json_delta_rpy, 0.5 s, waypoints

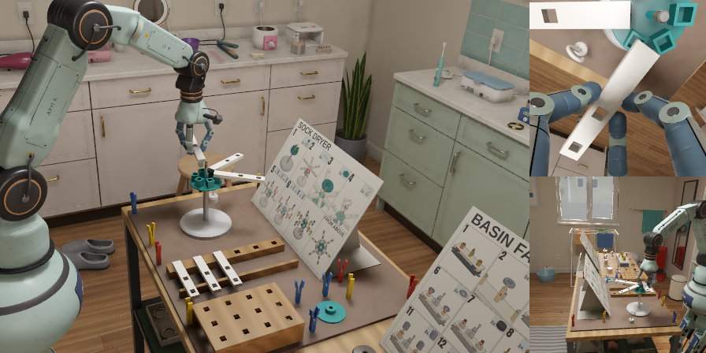R 477 208 223, 3 1 -100, -100 1 -3, 20, tips 0 -26 147, 6 8 147, -15 9 144. Base. Camera 5 -1126 910, 41 78 -48, 90 -44 6

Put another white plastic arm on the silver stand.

{"arm": {"position": {"x": 0.0, "y": -1.4, "z": -5.3}, "rotation": {"roll": -0.8, "pitch": -0.6, "yaw": 2.2}, "grip": 0.04, "thumb": {"thumb_x": 0.0, "thumb_y": 6.4, "thumb_z": -2.0}, "index": {"index_x": -4.8, "index_y": -7.8, "index_z": -3.8}, "middle": {"middle_x": 0.3, "middle_y": -0.2, "middle_z": -0.1}}, "base": {"forward": -0.3, "left": 0.1, "turn_left": 0.0}}
